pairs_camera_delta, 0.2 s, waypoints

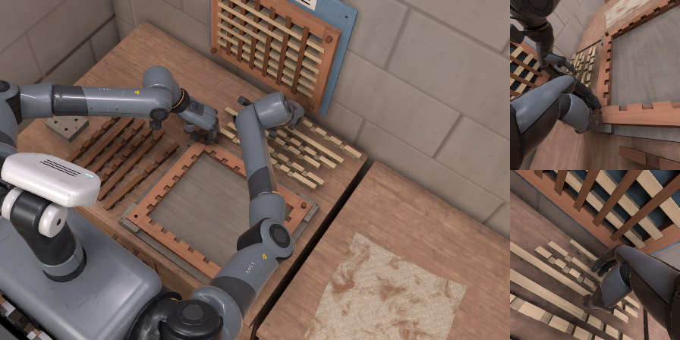R 69 -112 1603, -11 54 83, 57 -65 50, 50, tips 17 13 123, 27 80 125, 6 80 125, -13 40 66. L -140 -83 1579, -6 48 87, -99 -10 -2, 6, tips 17 -35 123, 25 -60 125, 6 -55 124, -14 -43 56. Base. Camera 2264, 7 -48 -87

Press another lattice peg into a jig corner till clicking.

R: position x=+0 y=+0 z=+0 grip=-1 thumb thumb_x=+0 thumb_y=+0 thumb_z=+0 index index_x=+0 index_y=+0 index_z=+0 ring ring_x=+0 ring_y=+0 ring_z=-1 | L: position x=-1 y=+1 z=+0 rotation rx=-0.2 ry=-0.1 rz=-0.1 grip=+5 thumb thumb_x=+0 thumb_y=+3 thumb_z=-1 index index_x=+1 index_y=-4 index_z=+0 middle middle_x=+0 middle_y=-6 middle_z=+0 ring ring_x=+0 ring_y=+0 ring_z=+2 | base forward=+0 left=+0 turn_left=+0.0
